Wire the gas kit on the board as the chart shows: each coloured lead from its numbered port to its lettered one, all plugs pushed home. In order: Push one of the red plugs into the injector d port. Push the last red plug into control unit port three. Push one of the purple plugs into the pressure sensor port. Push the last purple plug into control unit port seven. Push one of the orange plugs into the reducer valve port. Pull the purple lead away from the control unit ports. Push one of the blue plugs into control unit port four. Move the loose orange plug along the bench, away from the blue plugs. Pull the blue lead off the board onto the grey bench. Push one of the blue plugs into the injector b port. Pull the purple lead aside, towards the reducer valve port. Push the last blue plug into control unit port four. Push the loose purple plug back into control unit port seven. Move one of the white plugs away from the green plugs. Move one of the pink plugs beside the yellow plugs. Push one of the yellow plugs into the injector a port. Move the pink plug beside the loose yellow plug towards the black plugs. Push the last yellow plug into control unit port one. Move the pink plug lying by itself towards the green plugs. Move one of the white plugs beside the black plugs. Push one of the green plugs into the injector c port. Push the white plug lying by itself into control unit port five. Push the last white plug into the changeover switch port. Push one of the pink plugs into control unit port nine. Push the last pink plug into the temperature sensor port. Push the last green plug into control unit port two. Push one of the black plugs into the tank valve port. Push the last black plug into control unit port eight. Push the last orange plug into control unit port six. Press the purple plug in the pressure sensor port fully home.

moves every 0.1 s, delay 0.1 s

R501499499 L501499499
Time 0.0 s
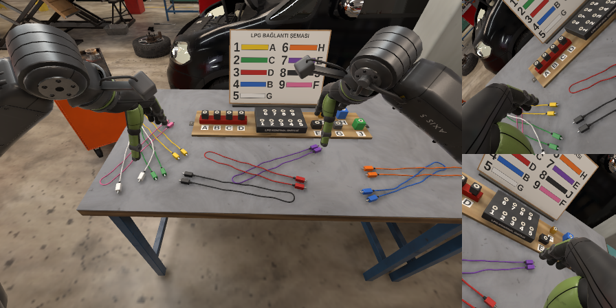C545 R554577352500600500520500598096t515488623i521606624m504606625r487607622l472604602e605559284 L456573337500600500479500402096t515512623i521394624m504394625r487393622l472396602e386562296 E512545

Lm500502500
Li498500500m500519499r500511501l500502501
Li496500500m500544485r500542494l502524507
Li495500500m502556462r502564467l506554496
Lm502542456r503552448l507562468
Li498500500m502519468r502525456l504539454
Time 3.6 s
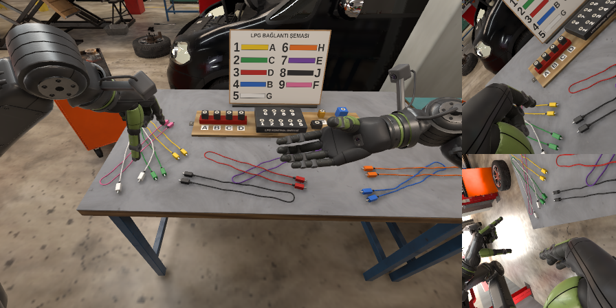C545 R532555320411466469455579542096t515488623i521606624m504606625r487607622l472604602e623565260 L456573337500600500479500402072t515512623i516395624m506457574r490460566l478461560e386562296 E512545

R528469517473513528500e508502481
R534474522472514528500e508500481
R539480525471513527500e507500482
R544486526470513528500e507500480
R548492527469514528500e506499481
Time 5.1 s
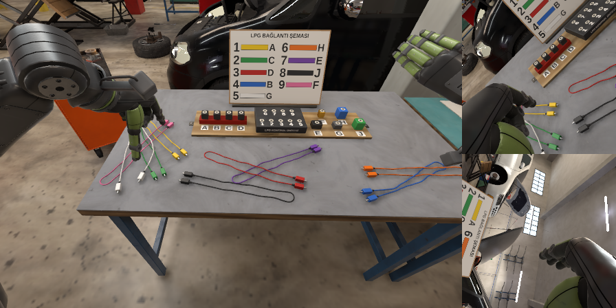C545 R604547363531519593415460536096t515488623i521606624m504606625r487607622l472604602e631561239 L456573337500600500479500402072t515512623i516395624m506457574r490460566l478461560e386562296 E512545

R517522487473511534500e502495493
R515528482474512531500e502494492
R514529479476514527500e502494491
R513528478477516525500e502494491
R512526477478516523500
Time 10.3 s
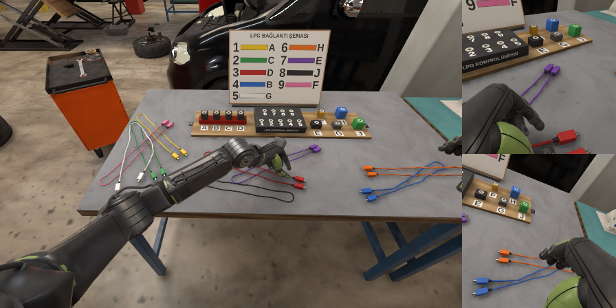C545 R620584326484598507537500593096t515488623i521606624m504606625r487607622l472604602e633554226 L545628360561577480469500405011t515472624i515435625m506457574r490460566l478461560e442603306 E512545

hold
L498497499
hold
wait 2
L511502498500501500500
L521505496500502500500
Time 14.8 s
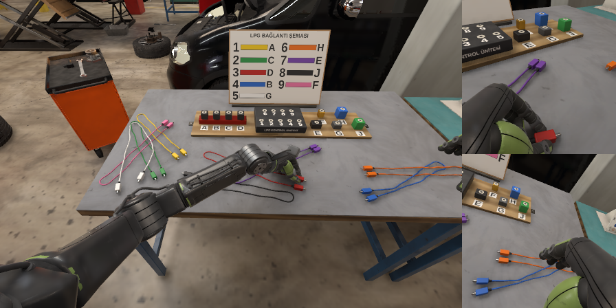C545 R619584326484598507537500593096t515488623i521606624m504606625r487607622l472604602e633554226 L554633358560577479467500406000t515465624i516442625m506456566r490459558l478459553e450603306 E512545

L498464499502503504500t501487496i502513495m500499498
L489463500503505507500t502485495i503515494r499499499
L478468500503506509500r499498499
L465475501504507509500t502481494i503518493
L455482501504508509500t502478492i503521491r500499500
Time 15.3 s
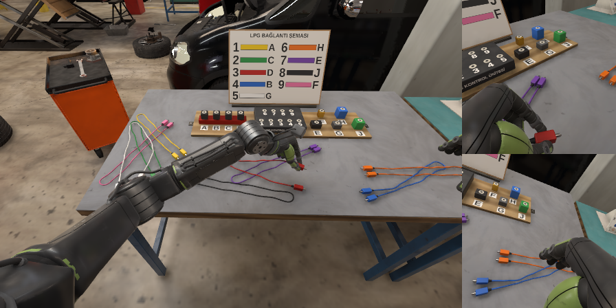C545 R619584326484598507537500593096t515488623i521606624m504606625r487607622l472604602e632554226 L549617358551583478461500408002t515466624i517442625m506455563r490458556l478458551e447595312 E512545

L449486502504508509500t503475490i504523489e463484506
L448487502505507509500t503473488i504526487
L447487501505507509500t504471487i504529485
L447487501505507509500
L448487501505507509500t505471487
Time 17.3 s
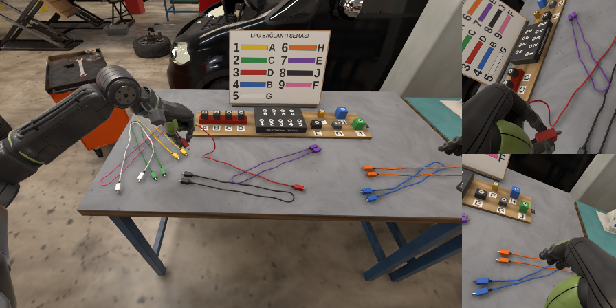C545 R620584326484598507537500593096t515488623i521606624m504606625r487607622l472604602e633554226 L466597361499600501427500432002t518465624i516442625m506454562r490457556l478458551e392572300 E512545

hold
L500500499
hold
Lt500486495m500501501
hold
hold
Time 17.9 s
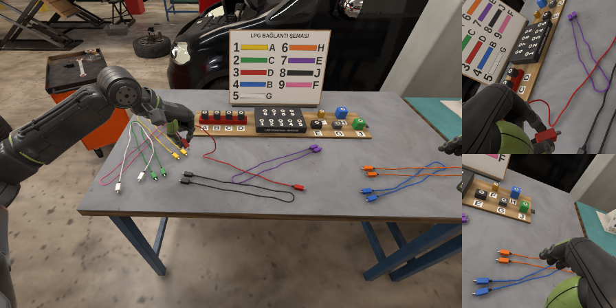C545 R620584326484598507537500593096t515488623i521606624m504606625r487607622l472604602e633554226 L466597361499600501427500432002t517465624i516442625m506455562r490457556l478458551e392572300 E512545

hold
hold
B501498500
B504493500
B509485499
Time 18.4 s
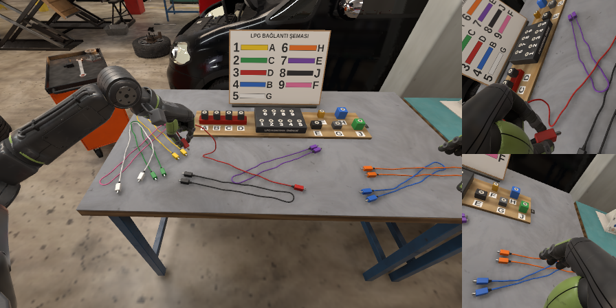C545 R620584326484599507537500593096t515488623i521606624m504606625r487607622l472604602e633554226 L467597361499600501427500432002t517465624i516442625m506455563r490457556l478458551e392572300 E512545

Lt500487496i502514495 B514477499
B518470499
B522463499
B526457498
B529452498
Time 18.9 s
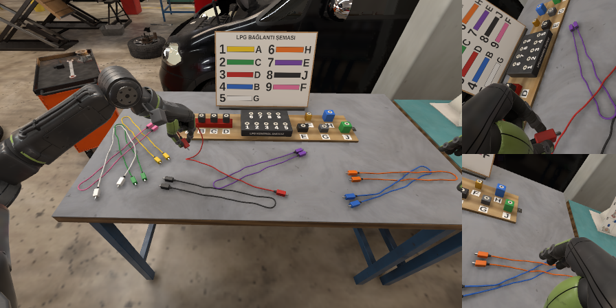C545 R620584326484599507537500593096t515488623i521606624m504606625r487607622l472604602e631554226 L467597361500600501427500432002t517466624i516442625m506455563r490457556l478458551e390572299 E512545

B532448498
B534444499
B535442498
B535440498
B535441498
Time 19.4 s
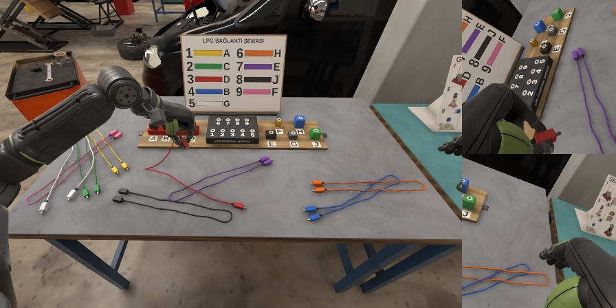C545 R620584326484599507537500593096t515488623i521606624m504606625r487607622l472604602e630554225 L466598361499600501427500432002t517466624i516442625m506455563r490457556l478458551e388572298 E512545

B535442498
B534443498
B532446498
B530451498
B527456498
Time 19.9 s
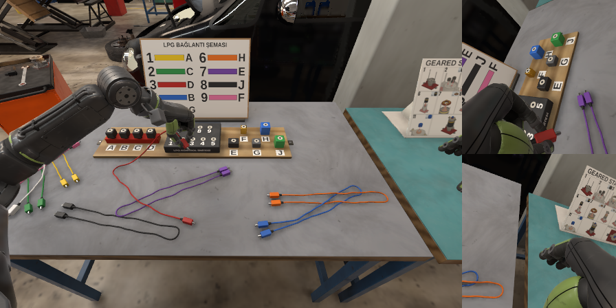C545 R620584326484598507537500593096t515488623i521606624m504606625r487607622l472604602e629554225 L466597361499600501427500432002t517466624i516442625m506455563r490457556l478458551e388572298 E512545

Lt499486496 B524461499
B520467499
B515474499
B510482499
B506490500
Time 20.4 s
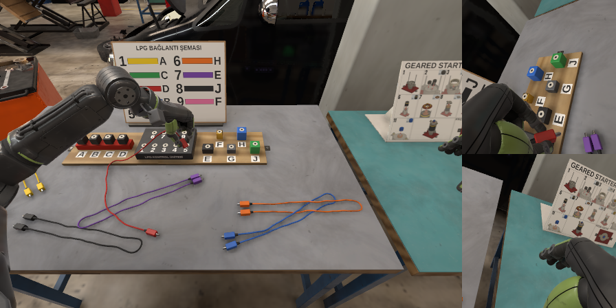C545 R619584325484598506537500593096t515488623i521606624m504606625r487607622l472604602e631554225 L466597361499600501427500432002t515466625i516442625m506455563r490457556l478458551e389572299 E512545

hold
hold
hold
hold
hold
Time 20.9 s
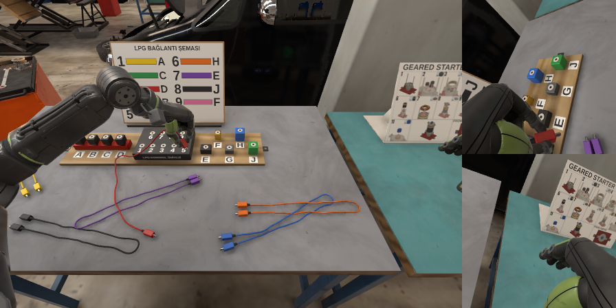C545 R620584326484599507537500593096t515488623i521606624m504606625r487607622l472604602e634554226 L466597361499600501427500432002t515466625i516442625m506455563r490457556l478458551e392572300 E512545

hold
hold
hold
hold
hold
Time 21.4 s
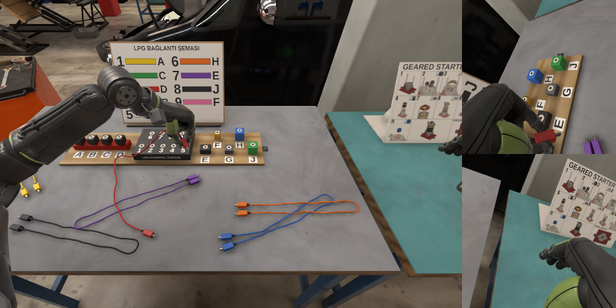C545 R620584326484598507537500593096t515488623i521606624m504606625r487607622l472604602e633554226 L466597361499600501427500432002t515466625i516442625m506455563r490457556l478458551e392572300 E512545

Lt502486495
hold
E501500
E514500
E541500
E573500
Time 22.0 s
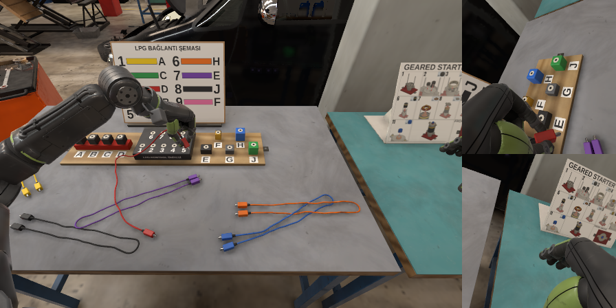C545 R621584324484598507538500592096t515488623i521606624m504606625r487607622l472604602e633554225 L468597362499600501426500433002t516465624i516442625m506455563r490457556l478458551e393572301 E513545

E595500
E597500
E577500
hold
hold
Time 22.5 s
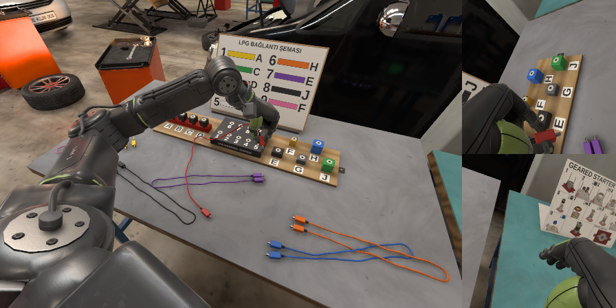C545 R649584264488598513574500568096t515488623i521606624m504606625r487607622l472604602e618554169 L526597363500600501404500470002t516465624i516442625m506455563r490457556l478458551e433572340 E538545

hold
hold
hold
hold
hold
L493499497502501500500
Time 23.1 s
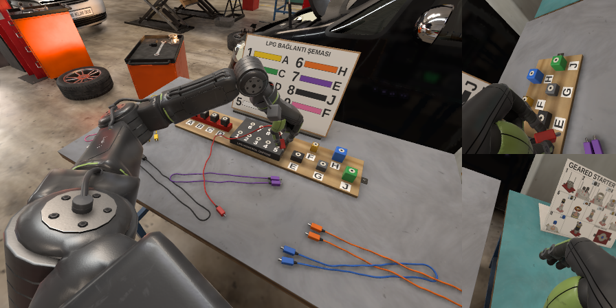C545 R651584253489598514578500562096t515488623i521606624m504606625r487607622l472604602e614554161 L536597360500600501403500477002t516465624i516442625m506455563r490457556l478458551e440572344 E542545

L486499493504503501500
L475499489507505501500
L466499488509506501500
L462499490510506502500
L462500492510507502500t502483494i503517493
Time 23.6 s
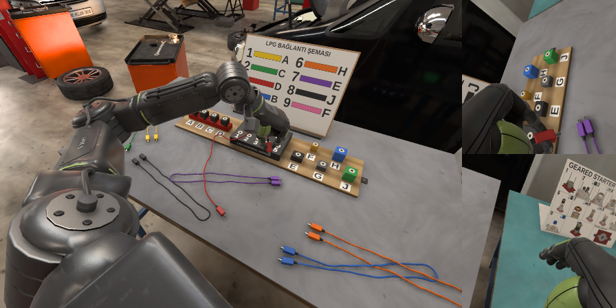C545 R651584253489598514578500562096t515488623i521606624m504606625r487607622l472604602e614554160 L524597356499599513401501485002t516465624i516442625m506455563r490457556l478458551e430569341 E542545

L465500496509507501500t502480493i503520492
L468500500509506500500t502482494i503518493
L470500504510506500500t502487496i503514495
L471500508510507501500
L473500512509507501500
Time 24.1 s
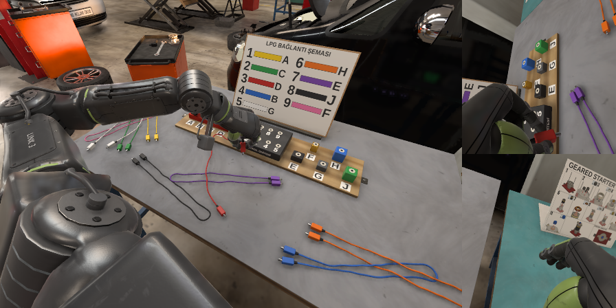C545 R651584254489598514578500562096t515488623i521606624m504606625r487607622l472604602e614554161 L506598357500595532400501497002t516466624i516442625m506455563r490457556l478458551e410557330 E542545

L476500516509506500500
L478500520510506499500
L480500523510507499500
L482500528510507499500
L484500532510506499500
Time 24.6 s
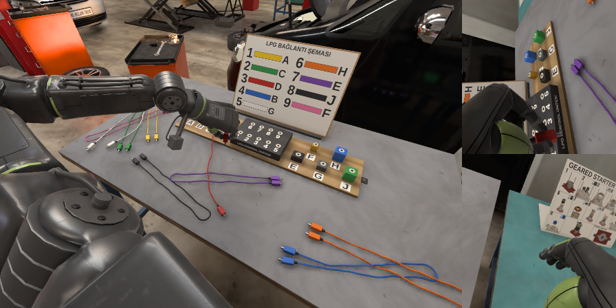C545 R651584254489598514578500562096t515488623i521606624m504606625r487607622l472604602e614554161 L495598369506587548400501510002t516466624i517442625m506455563r490457556l478458551e400544320 E542545

L487500536510506498500
L489501539510507498500
L492501543510507498500
L494501547510507498500
L497501549510507498500
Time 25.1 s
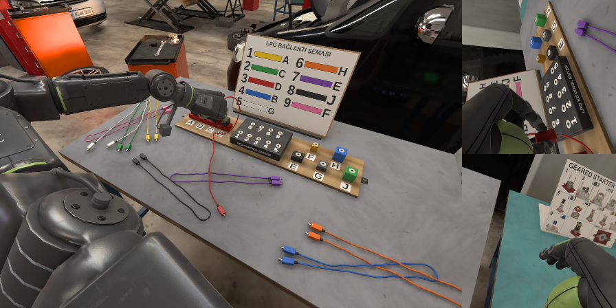C545 R651584254489598514578500562096t515488623i521606624m504606625r487607622l472604602e614554161 L489598391516577562402502522002t516466624i517442625m506455563r490457556l478458551e401546321 E542545

L499504548510507498500
L503510542510506497500t502485495i501516494
L506515534509505497500
L507518527506504499500t503482494i503518493
L507518522504502500500t502483494i503516493
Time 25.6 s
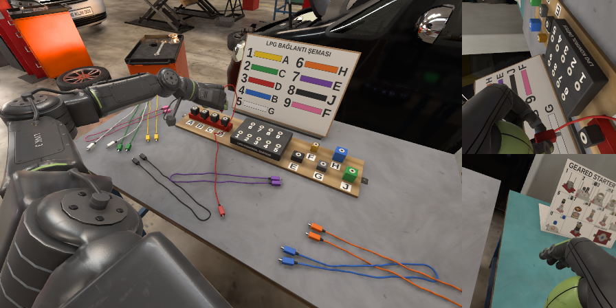C545 R651584253489598514578500562096t515488623i521606624m504606625r487607622l472604602e614554161 L491604414527565571406503533002t516466624i516442625m506455563r490457556l478458551e410558330 E542545

L506514516t502486496i502514495
L504509510
L502503504
hold
hold
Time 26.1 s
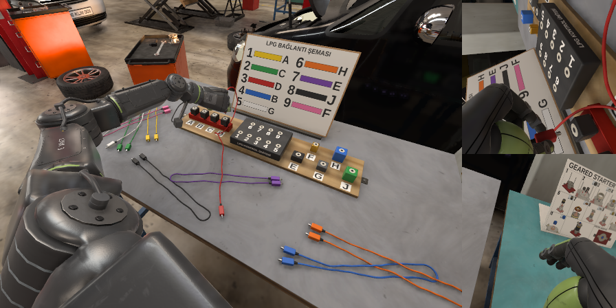C545 R651584253489598514578500562096t515488623i521606624m504606625r487607622l472604602e614554160 L494610421527564572406502534002t517466625i516442625m506455563r490457556l478458551e418566334 E542545

L499498499
hold
hold
L500498499
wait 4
L500503499
L499507498501500501500
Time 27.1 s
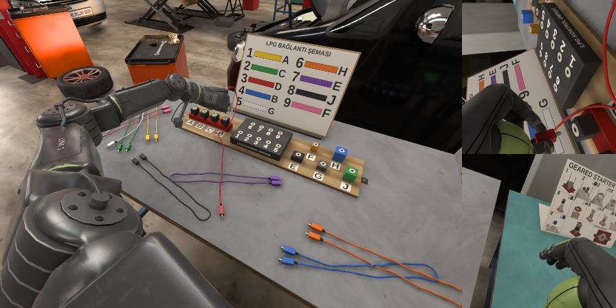C545 R651584253489598514578500562096t515488623i521606624m504606625r487607622l472604602e614554160 L494609421527564572406502534002t517466625i516442625m506455563r490457556l478458551e418566335 E542545

L499509498502500502500
L499509498502500502500t500486495
L500507499
L500504499
L500503499e501498501
